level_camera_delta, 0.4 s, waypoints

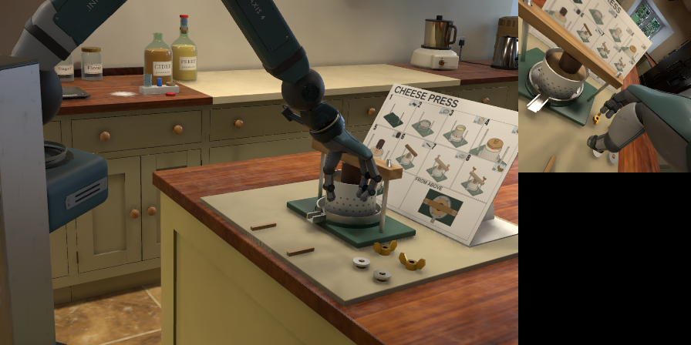R 187 396 1144, 0 100 0, 95 0 32, 49, tips 15 15 124, 21 78 125, 4 78 125. Base. Camera 530, 1 30 95, 100 -4 0

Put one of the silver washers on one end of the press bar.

R528581433500514499499t500500500i500500500m500501500 B500500500
